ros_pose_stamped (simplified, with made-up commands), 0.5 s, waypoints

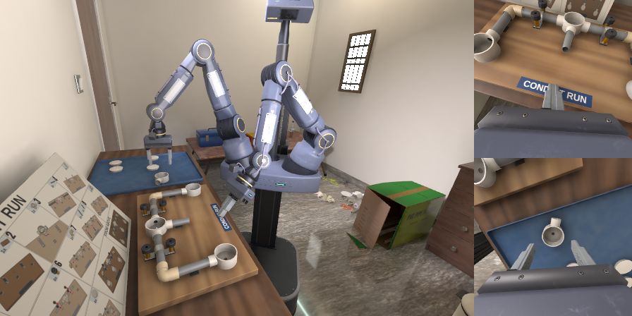R 237 -481 97, 0 0 -100, 42 -91 0, 73. L 443 -130 35, 51 -47 -72, -67 -74 1, 0. Base. Camera 1032 40 478, -91 -19 -36, -22 97 4
right_pose: {position: {x: 0.2372, y: -0.4812, z: 0.0974}, orientation: {x: -0.977, y: -0.215, z: -0.002, w: 0.001}}
right_gripper: {position: 0.0730}
left_pose: {position: {x: 0.4426, y: -0.1298, z: 0.0355}, orientation: {x: 0.866, y: -0.333, z: 0.346, w: 0.137}}
left_gripper: {position: 0.0000}
base: {forward: 0.0000, left: 0.0000, turn_left: 0.000}

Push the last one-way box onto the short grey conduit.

right_pose: {position: {x: 0.2374, y: -0.4810, z: 0.0626}, orientation: {x: -0.983, y: -0.181, z: 0.002, w: -0.001}}
left_pose: {position: {x: 0.4368, y: -0.1219, z: 0.0163}, orientation: {x: 0.877, y: -0.335, z: 0.321, w: 0.123}}
left_gripper: {position: 0.0004}
